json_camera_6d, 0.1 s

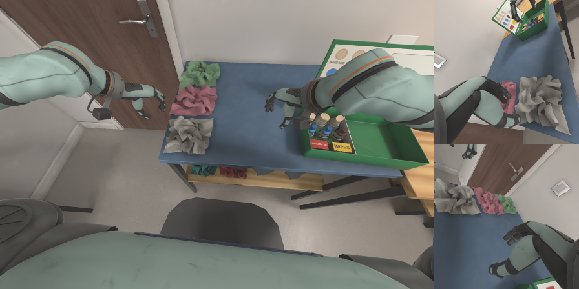R 166 -79 409, 2 47 88, -39 -81 44, 52, tips 13 7 105, 18 72 106, 4 70 105. L -191 -100 443, 1 46 89, -76 58 -30, 34, tips 13 -16 104, 18 -62 105, 3 -63 105. Base. Head 6 54. Camera 1340, -1 -47 -88
{"right": {"position": [0.166, -0.079, 0.409], "rotation": [-0.919, 0.355, -0.171, -0.394, -0.810, 0.435], "gripper": 0.052, "thumb": [0.013, 0.007, 0.105], "index": [0.018, 0.072, 0.106], "middle": [0.004, 0.070, 0.105]}, "left": {"position": [-0.191, -0.100, 0.443], "rotation": [0.655, 0.666, -0.357, -0.756, 0.584, -0.295], "gripper": 0.034, "thumb": [0.013, -0.016, 0.104], "index": [0.018, -0.062, 0.105], "middle": [0.003, -0.063, 0.105]}, "base": [0.000, 0.000, 0.000], "head": [0.101, 0.949]}

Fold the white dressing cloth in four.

{"right": {"position": [0.117, -0.069, 0.424], "rotation": [-0.890, 0.410, -0.201, -0.457, -0.787, 0.415], "gripper": 0.046, "thumb": [0.013, 0.010, 0.105], "index": [0.018, 0.069, 0.106], "middle": [0.004, 0.066, 0.105]}, "left": {"position": [-0.194, -0.083, 0.456], "rotation": [0.646, 0.672, -0.361, -0.763, 0.577, -0.292], "gripper": 0.034, "thumb": [0.013, -0.016, 0.104], "index": [0.018, -0.062, 0.105], "middle": [0.003, -0.063, 0.105]}, "base": [0.000, 0.000, 0.000], "head": [0.101, 0.949]}
